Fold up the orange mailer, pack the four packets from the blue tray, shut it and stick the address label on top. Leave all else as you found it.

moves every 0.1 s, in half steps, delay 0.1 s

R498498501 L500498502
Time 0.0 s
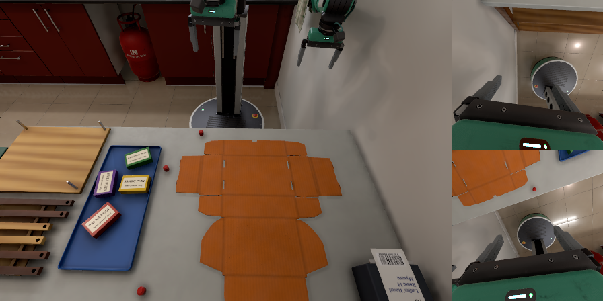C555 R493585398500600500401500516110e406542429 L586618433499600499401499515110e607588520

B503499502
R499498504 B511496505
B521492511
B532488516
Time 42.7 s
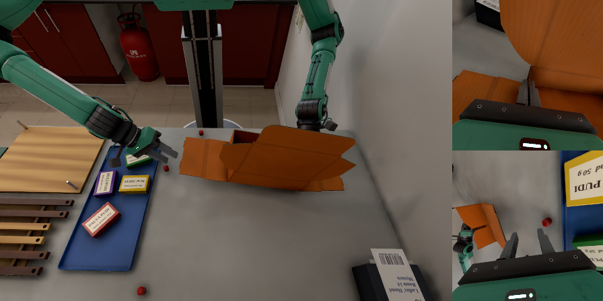C555 R458644340564576498424564503042e347563380 L561645324485548413403477504002e599599458

R544500499
R531500500 L497516505499500496500
R515500500 L493516504498500485500
R512502501 L491516504499500479500
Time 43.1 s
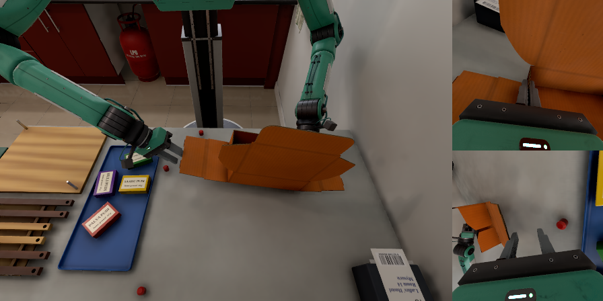C555 R465644339564577498424564503042e352566377 L561645324487548414402480504002e598600458

R516502502e513502489 L490516506497500479500e470522505
R531490500 L490516506497500481500e472520505
R550474498 L493516504499500481500e467522506
R558464498 L495516505499500487500e472518505
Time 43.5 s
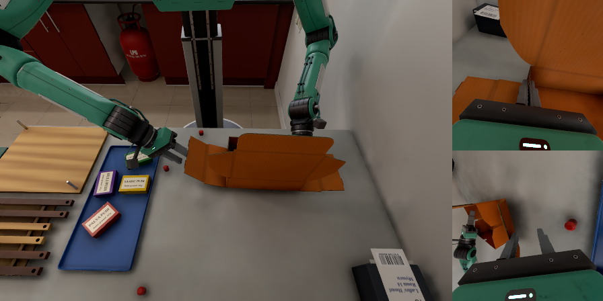C555 R470643339564576498424564503042e354566375 L559645324495549413400496504002e595602458

R560464499 Le484510504
R562470499
R566478498
R566488498
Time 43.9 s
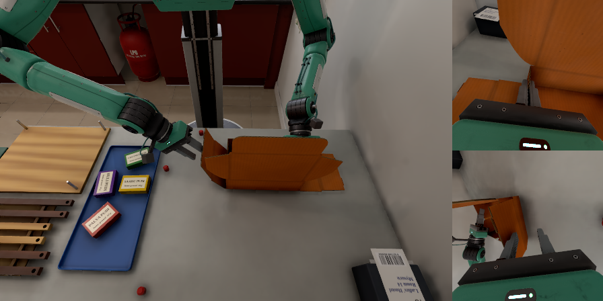C555 R483636339564576498424565503042e362567369 L559645324497550413400500504002e593604458

R568496499
R566504498
R565512498
R554520499499500504500
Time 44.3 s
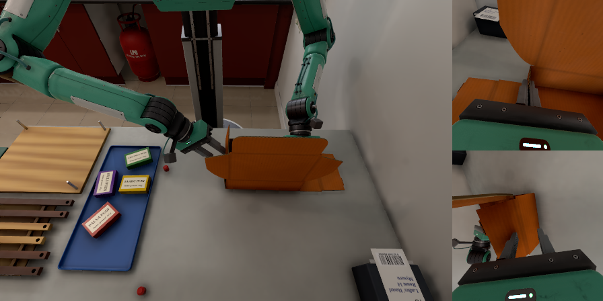C555 R497636338565576498424565503042e373570364 L559645324497550413400500504002e593604458

R542526498500500508500
R529524499500500516500
R516522500501500529500
R508520502501500535500
